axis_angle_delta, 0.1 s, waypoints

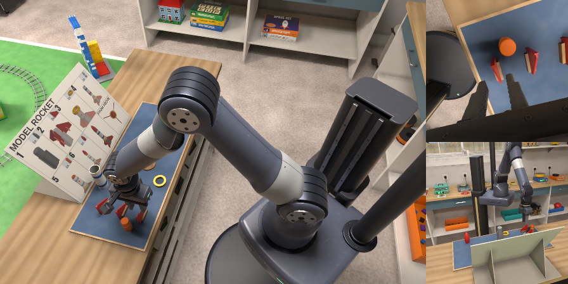R 337 -359 94, 0 0 -100, 55 -83 0, 30. Base. Camera 445 115 970, -41 -46 -79, -75 67 0

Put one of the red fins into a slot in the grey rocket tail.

position: 0.0 0.0 -0.4; rotation: -0.26 -0.52 0.81 0.3
